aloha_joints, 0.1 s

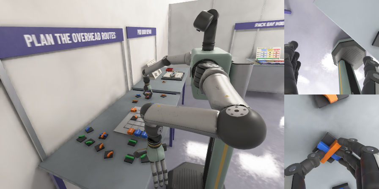R joints 82 43 -127 43 -57 24 -98, 570 -550 852, -5 -2 -100, -96 -28 5, 18, tips 0 -22 144, 23 21 146, 0 13 146, -23 20 146. L joints 97 99 -113 130 -81 -13 -121, 277 461 963, -3 5 -100, 48 -88 -6, 126, tips 0 76 145, 23 -74 147, 0 -74 147, -23 -74 147. Torso joints 836. Base. Camera 182 893 1550, 28 -87 -41, -96 -28 -6
[1.691, 1.731, -1.976, 2.275, -1.411, -0.224, -2.106, 1.00, 0.000, 0.076, 0.145, 0.023, -0.074, 0.147, 0.000, -0.074, 0.147, -0.023, -0.074, 0.147, 1.426, 0.752, -2.213, 0.743, -0.992, 0.426, -1.703, 0.14, 0.000, -0.022, 0.144, 0.023, 0.021, 0.146, 0.000, 0.013, 0.146, -0.023, 0.020, 0.146, 0.836, 0.000, 0.000, 0.000]

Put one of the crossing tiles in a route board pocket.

[1.691, 1.732, -1.976, 2.275, -1.411, -0.224, -2.107, 1.00, 0.000, 0.076, 0.145, 0.023, -0.074, 0.147, 0.000, -0.074, 0.147, -0.023, -0.074, 0.147, 1.488, 0.790, -2.206, 0.818, -1.037, 0.394, -1.702, 0.02, 0.000, -0.001, 0.135, 0.023, 0.009, 0.142, 0.000, 0.002, 0.141, -0.023, 0.008, 0.143, 0.836, 0.000, 0.000, 0.000]
